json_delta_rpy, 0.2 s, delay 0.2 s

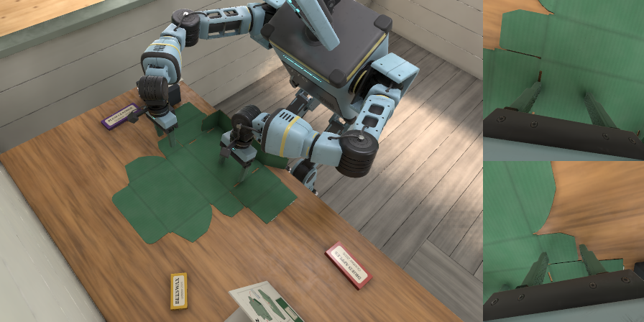R 652 -157 28, -1 11 -99, 2 -99 -11, 60. L 562 74 16, 23 0 -97, 1 -100 0, 83. Base. Camera 1018 525 939, -44 -40 -81, -73 67 7

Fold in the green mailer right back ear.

{"right": {"position": {"x": 0.3, "y": 5.7, "z": -2.4}}}
